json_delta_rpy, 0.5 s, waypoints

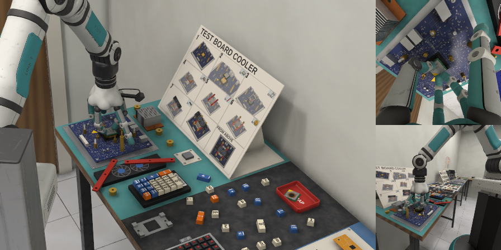R 571 -160 42, 0 2 -100, -52 85 1, 17, tips 0 -24 147, 100 -33 140, 7 11 147, -6 11 147, -89 -29 145. Base. Camera -953 -409 1085, 83 1 -56, 3 -100 4

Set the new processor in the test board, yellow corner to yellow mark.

{"arm": {"position": {"x": 0.1, "y": -0.1, "z": -4.7}, "rotation": {"roll": 0.0, "pitch": -0.1, "yaw": 0.0}, "grip": 0.01, "thumb": {"thumb_x": 0.0, "thumb_y": 8.0, "thumb_z": -3.5}, "index": {"index_x": 0.6, "index_y": 0.1, "index_z": -0.6}, "middle": {"middle_x": -2.8, "middle_y": -5.2, "middle_z": -3.1}, "ring": {"ring_x": 3.5, "ring_y": -6.1, "ring_z": -3.5}, "little": {"little_x": -0.1, "little_y": 0.1, "little_z": -0.1}}, "base": {"forward": 0.1, "left": 0.0, "turn_left": 0.0}}
